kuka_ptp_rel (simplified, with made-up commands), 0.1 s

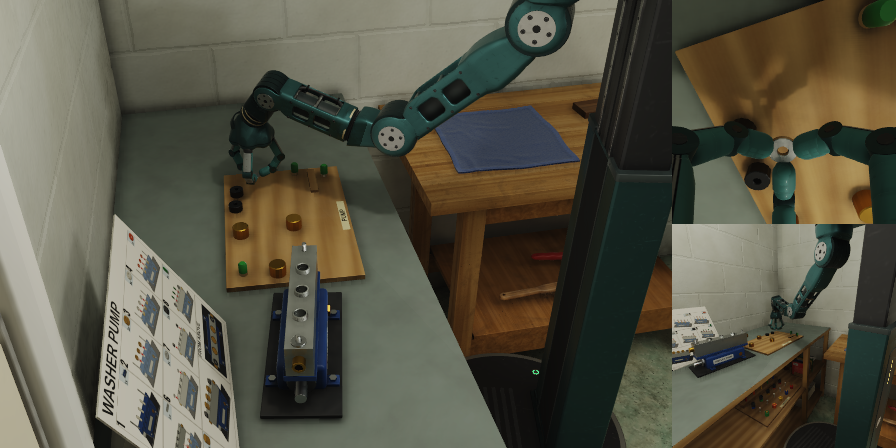R joints 15 39 69 -13 -69 -159, 623 -167 56, 1 0 -100, -82 57 0, 18, tips 0 -18 136, 15 9 136, -14 8 136. Torso joints 652. Base. Camera 333 1253 934, 6 -82 -57, -100 -7 -2

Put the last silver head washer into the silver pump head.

PTP_REL {A1 -1.49, A2 -1.17, A3 3.24, A4 -0.60, A5 -2.49, A6 0.04}
GRIP(3.0)
